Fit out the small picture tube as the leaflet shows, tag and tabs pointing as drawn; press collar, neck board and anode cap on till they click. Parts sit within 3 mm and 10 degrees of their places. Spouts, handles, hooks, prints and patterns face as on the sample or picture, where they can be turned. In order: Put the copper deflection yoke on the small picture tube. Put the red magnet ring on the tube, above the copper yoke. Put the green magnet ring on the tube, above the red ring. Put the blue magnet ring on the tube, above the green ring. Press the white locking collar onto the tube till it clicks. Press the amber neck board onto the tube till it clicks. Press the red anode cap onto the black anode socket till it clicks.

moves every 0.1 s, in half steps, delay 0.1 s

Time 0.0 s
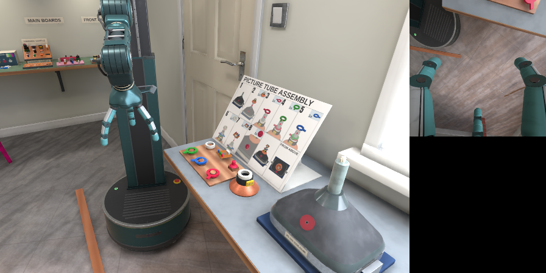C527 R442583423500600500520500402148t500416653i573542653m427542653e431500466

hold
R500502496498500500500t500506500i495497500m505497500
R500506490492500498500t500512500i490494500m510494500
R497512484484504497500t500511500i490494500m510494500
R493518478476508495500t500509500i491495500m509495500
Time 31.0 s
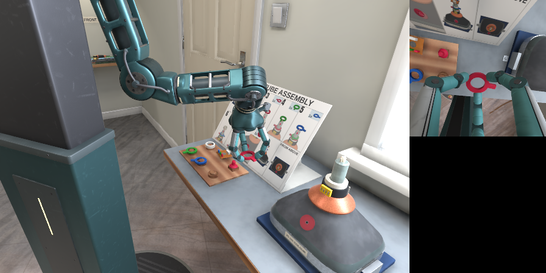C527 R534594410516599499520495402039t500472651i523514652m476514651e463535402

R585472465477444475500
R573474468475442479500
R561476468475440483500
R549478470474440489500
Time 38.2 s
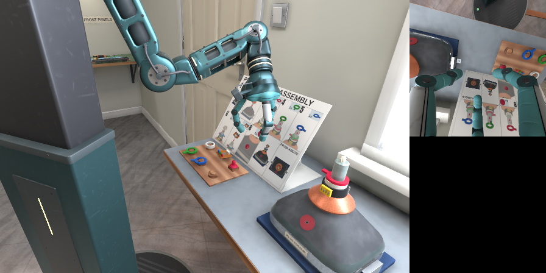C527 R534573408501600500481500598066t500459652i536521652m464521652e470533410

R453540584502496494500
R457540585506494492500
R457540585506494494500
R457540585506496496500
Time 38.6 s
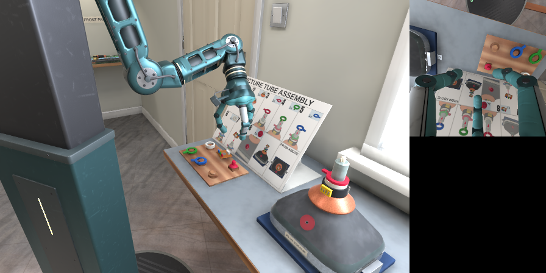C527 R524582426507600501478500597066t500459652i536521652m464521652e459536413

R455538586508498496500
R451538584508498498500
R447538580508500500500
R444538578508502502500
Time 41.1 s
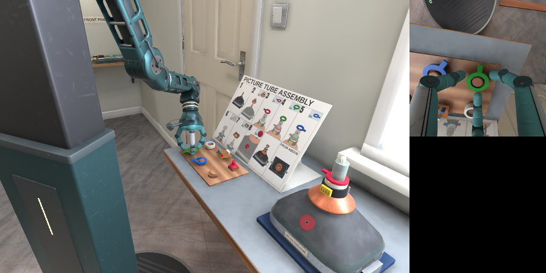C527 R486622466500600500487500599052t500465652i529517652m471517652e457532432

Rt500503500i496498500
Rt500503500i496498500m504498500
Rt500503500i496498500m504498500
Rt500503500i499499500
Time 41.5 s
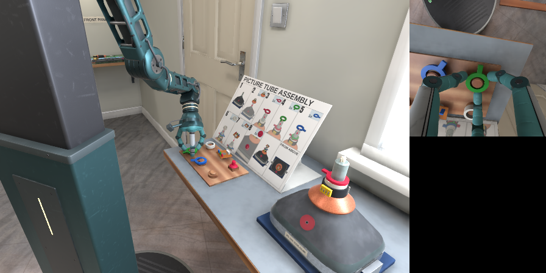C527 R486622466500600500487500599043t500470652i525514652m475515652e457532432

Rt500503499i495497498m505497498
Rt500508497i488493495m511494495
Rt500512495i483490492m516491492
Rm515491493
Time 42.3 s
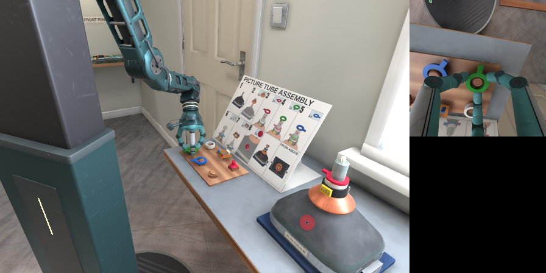C527 R487621466500600500487500599039t500471651i523514652m476514652e456533432

R520452487504498498500
R539442473506496496500
R557440460506494494500
R562444444
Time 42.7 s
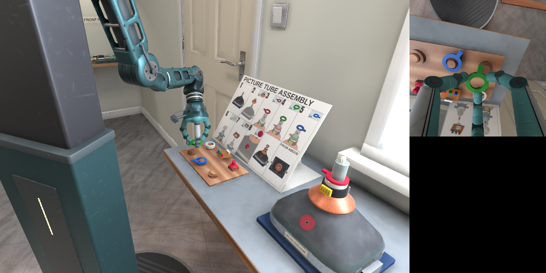C527 R495608460503600504484496599039t500471651i523514652m476514652e454536422

R562448432500498498500
R560454428498498498500
R560458424496498498500
R558458422
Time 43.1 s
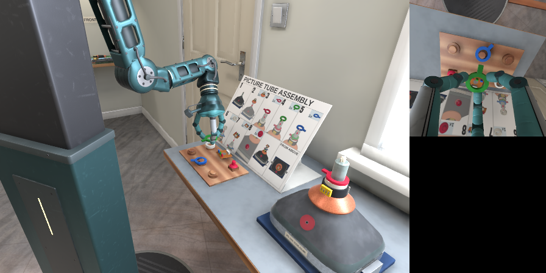C527 R506599447503600504483496598039t500471651i523514652m476514652e454537417

R555458420496500498500
R553458420494502500500
R551456420494504504500
R551456418
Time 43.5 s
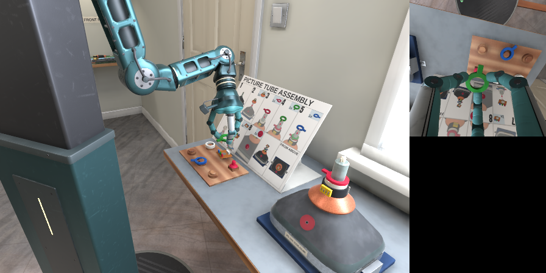C527 R520588427502600501484499599039t500471651i523514652m476514652e458536413

R553456418498502504500
R554456422
R558456424
R560456424
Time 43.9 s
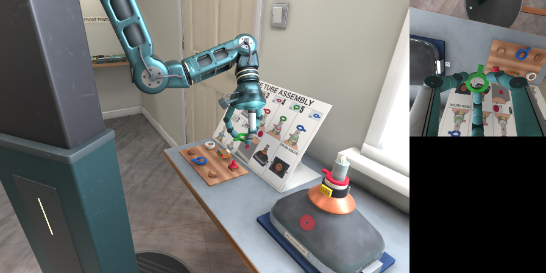C527 R532578410500600501485499599039t500471651i523514652m476514652e467534411

R562458424
R562458426
R562458426
R562458424
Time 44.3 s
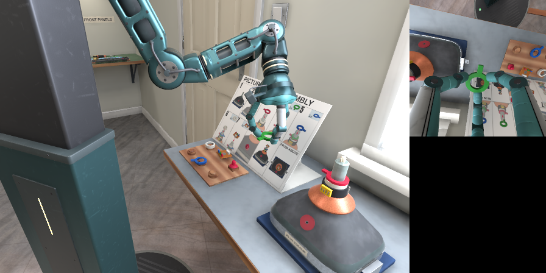C527 R544570396500600501485499599039t500471651i523514652m476514652e476531408

R562460424
R562466422498498500500
R564476422
R564486422
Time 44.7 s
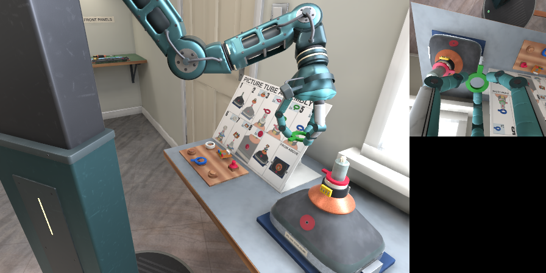C527 R559562377499600501484499599039t500471651i523514652m476514652e493521400

R562494424
R552508436
R538518453
R521522475
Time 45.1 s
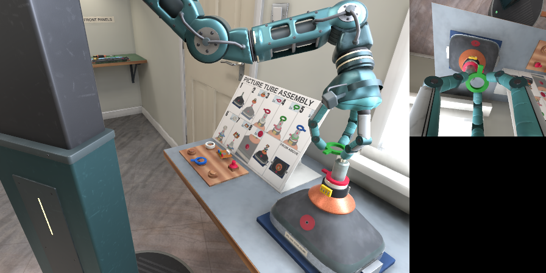C527 R570563364499600501484499599039t500471651i523514652m476514652e502512394

R508518492
R500510500
R498504502
hold
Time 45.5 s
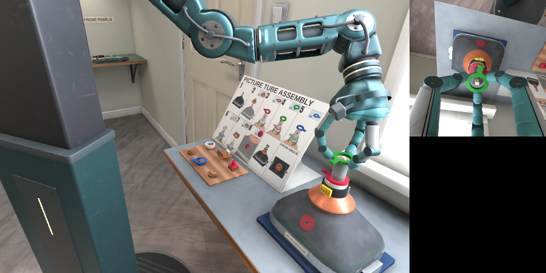C527 R572566361500600500484500599039t500471651i523514652m476514652e504509392

hold
R500506500500498500500
R500516500500496498500
R500524500
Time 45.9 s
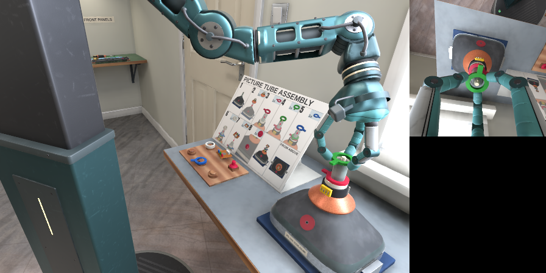C527 R572567361500600500483500599039t500471651i523514652m476514652e504510392

R500530500
R500532500
R500532500
R500528500
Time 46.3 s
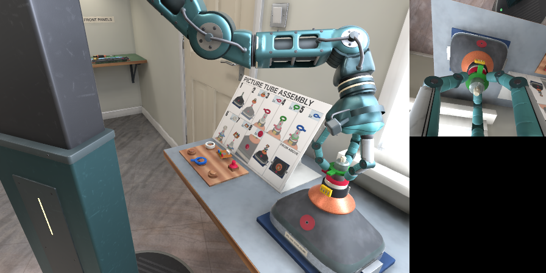C527 R572573361501600500482500598039t500471651i523514652m476514652e504510392

R500522502
R500512502
Ri486490493
Ri486490493
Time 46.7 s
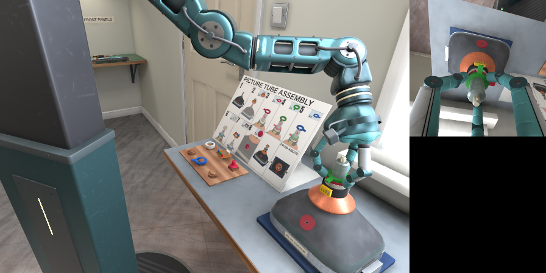C527 R572577361501600500482500598039t500471651i523514652m476514652e504510392

Ri486490493
Rt500508498i489493496m511493496
Rt500503499i496497499m504498499
R500502500t500499500i501500500m499500500
Rt500499500i501501500
R500500500t500498500i501501500m499501500
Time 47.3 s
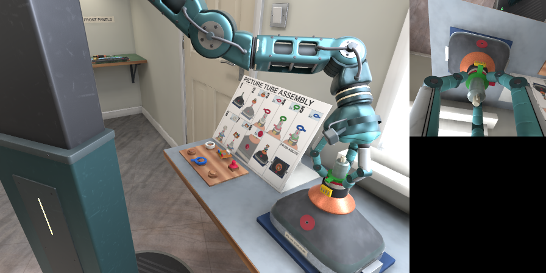C527 R572577361501600500482500598041t500470652i524514652m476514652e504510392

Rt500498500i502501500m498501500
R500498500t500494500i506504500m494504500
R498490500t500490500i510506500m490506500
R498476500
R500460500
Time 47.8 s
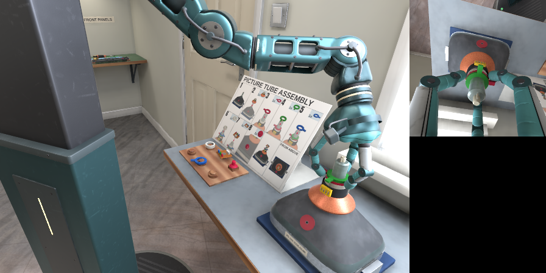C527 R572577361501600500482500598054t500464652i530517652m470517652e504510392

R500446502
R494442508
R485444517500502502500
R465462537500504502500
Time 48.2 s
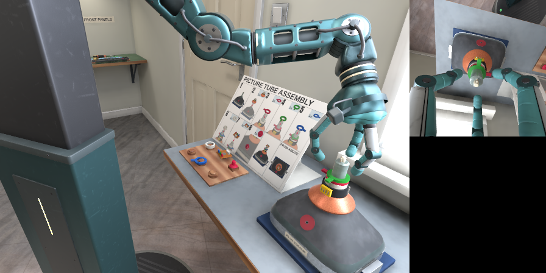C527 R571566362501600500482500598066t500459652i536520652m464521652e503511392

R448482560500504500500
R436500572500504500500
R432510576500506502500
R432520576500506502500
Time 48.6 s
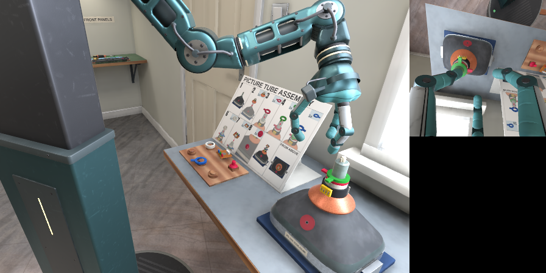C527 R561561373501600500485500599066t500458652i536521652m464521652e494520398

R434528576500506502500
R434534574500506502500
R436538574502506500500
R438540572502506500500
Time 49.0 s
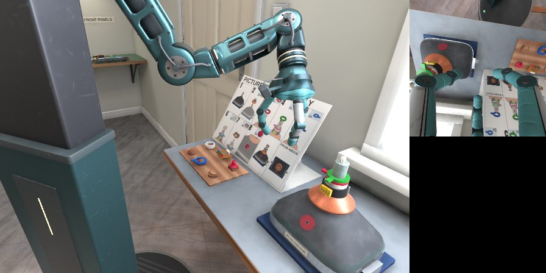C527 R547566390501600499490501599066t500458652i536521652m464521652e481529406

R440544572500504500500
R444548574500502498500
R450550578502500494500
R452548578504500492500
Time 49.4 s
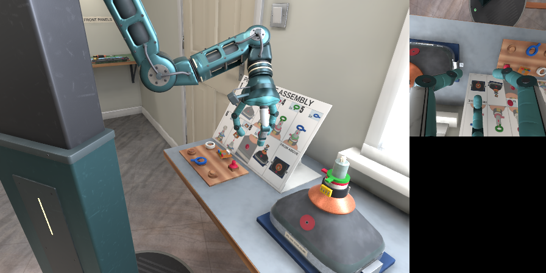C527 R534576406502600499493501600066t500458652i536521652m464521652e468534410

R454548578504500494500
R453548580506500496500
R453548580506500496500
R448546576506502498500
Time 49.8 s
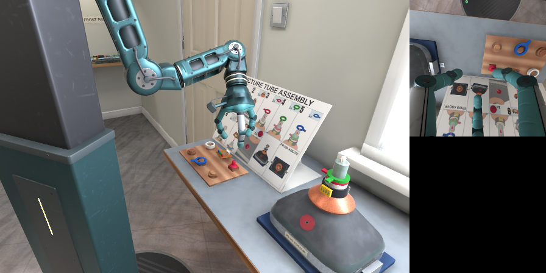C527 R523586423507600501493499600066t500458652i536521652m464521652e458536412

R446546574508504500500
R444550572508506502500
R444552566506508504500
R442556552502508506500
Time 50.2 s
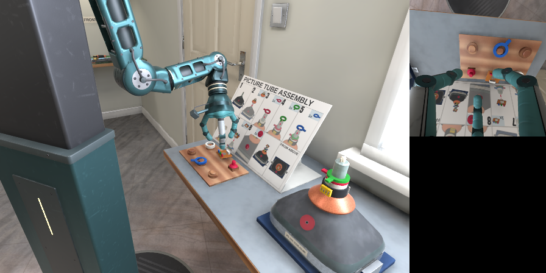C527 R510599441508600505496495600066t500458652i536521652m464521652e453537414

R439560536496510510500
R449556518492510510500
R462548503492508510500
R478536497
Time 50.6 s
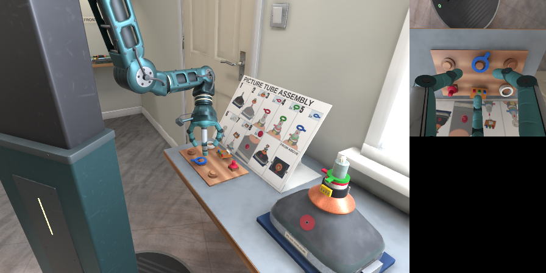C527 R498611447503600501504499600066t500458652i536521652m464521652e454536418

R492522498
R498510500500500502500
hold
hold
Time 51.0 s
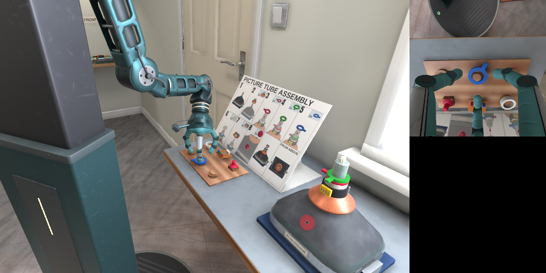C527 R496615447500600500505500600066t500458652i536521652m464521652e454536418

hold
R500510498t500504500i496498500m504498500
R500518498500502500500
R500522500i496498500
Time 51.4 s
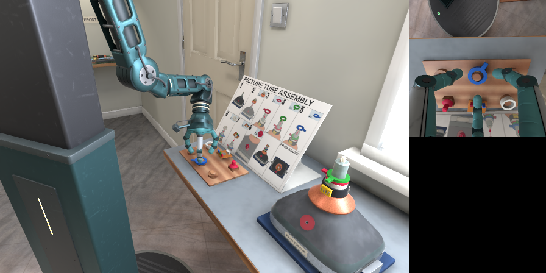C527 R496617447500600500505500600063t500460652i534520652m466520652e455536419

R500522502t500504500i496498500m504498500
R500520502i496498500m504498500
R500518500t500504500i496498500
R500512500t500503500i496498500m503498500
